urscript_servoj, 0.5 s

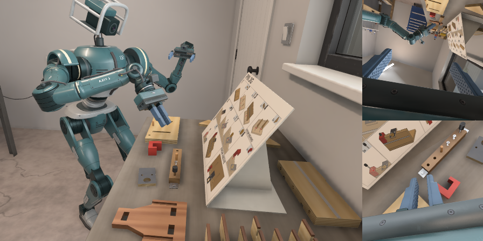R joints 81 34 -69 95 46 -80 -125, 631 -153 937, 71 0 -70, 1 -100 1, 17. L joints 6 53 51 123 -52 88 -18, 311 309 1089, 44 -87 -22, 89 46 -6, 110. Torso joints 264. Base. Camera 1131 -699 1240, -57 73 -37, 77 63 5
servoj([1.4050, 0.5988, -1.2046, 1.6540, 0.7968, -1.4029, -2.1812]) # right
rq_move(215) # right
servoj([0.1052, 0.9297, 0.8846, 2.1483, -0.9030, 1.5351, -0.3175]) # left
rq_move(0) # left
set_torso([0.264])
set_base([0.000, 0.000, 0.0000])

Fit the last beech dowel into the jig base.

servoj([1.3942, 0.4894, -1.2110, 1.1753, 0.7790, -1.1405, -2.3831]) # right
